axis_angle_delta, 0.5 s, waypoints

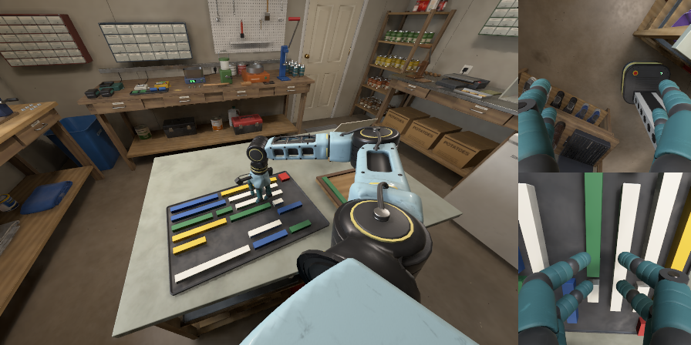R 417 -397 81, -1 0 -100, 94 -35 -1, 28, tips 19 -22 131, 19 22 131, -19 21 131, -19 -22 131. L 393 411 303, 0 0 -100, 0 -100 0, 112, tips 19 66 131, 19 -66 131, -19 -66 131, -19 66 131. Base. Head -47 42. Camera 110 -62 614, 50 -55 -67, -73 -68 0

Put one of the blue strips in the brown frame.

right position: 13.1 12.2 -1.2; rotation: -0.09 -0.15 -0.98 3.3; gripper: 2.8; thumb: 0.0 0.0 0.0; index: 0.0 -0.1 0.0; middle: 0.0 0.0 0.0; ring: 0.0 0.0 0.0
left position: 0.0 0.1 0.0
base: 0.0 0.0 0.0
